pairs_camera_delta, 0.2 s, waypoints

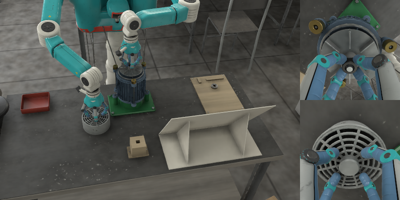R -246 64 1448, -4 73 68, 98 -10 17, 50, tips 0 -32 123, 32 0 123, 0 32 123, -32 0 123. L -85 -162 1435, -4 73 69, -98 12 -18, 18, tips 0 16 122, 17 0 123, 0 -15 123, -15 0 123. Base. Camera 1118, 4 -73 -69

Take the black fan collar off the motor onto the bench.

R: position x=-1 y=+0 z=+0 rotation rx=+0.0 ry=-0.1 rz=+0.1 grip=-1 thumb thumb_x=+0 thumb_y=+0 thumb_z=+0 index index_x=+0 index_y=+0 index_z=+1 middle middle_x=+0 middle_y=-1 middle_z=+0 ring ring_x=-1 ring_y=+0 ring_z=+0 | L: position x=+0 y=-3 z=-3 rotation rx=+0.0 ry=+0.0 rz=+0.0 grip=-15 thumb thumb_x=+0 thumb_y=-20 thumb_z=-13 index index_x=-31 index_y=+0 index_z=-22 middle middle_x=+1 middle_y=+29 middle_z=-21 ring ring_x=+29 ring_y=+0 ring_z=-20
